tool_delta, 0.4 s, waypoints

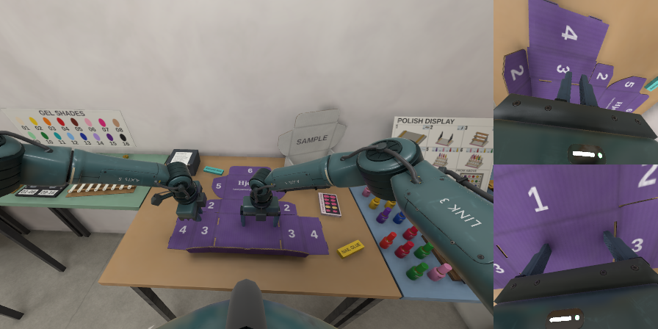R 45 596 391, 0 100 2, 100 0 -2, 100. L -161 543 387, 7 99 15, 1 -16 99, 16. Base. Head 0 40. Camera 1430, 0 64 77, 100 0 0

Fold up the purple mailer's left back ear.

R496502519500499498501 L532562545517510505500 B500500500
